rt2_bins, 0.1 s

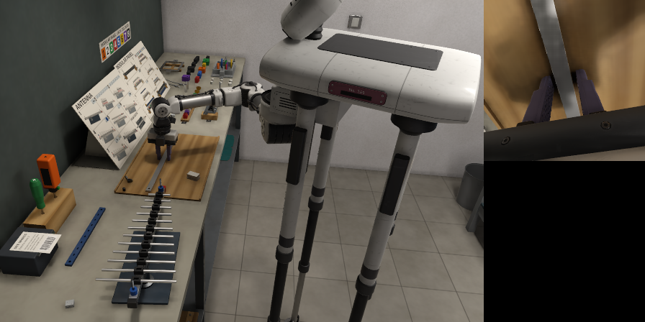R 741 -26 21, 0 0 -100, -92 -38 0, 30. Base. Camera -182 1115 917, 38 -76 -53, -88 -47 4

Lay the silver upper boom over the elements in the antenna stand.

0 128 128 128 128 128 128 185 128 128 128
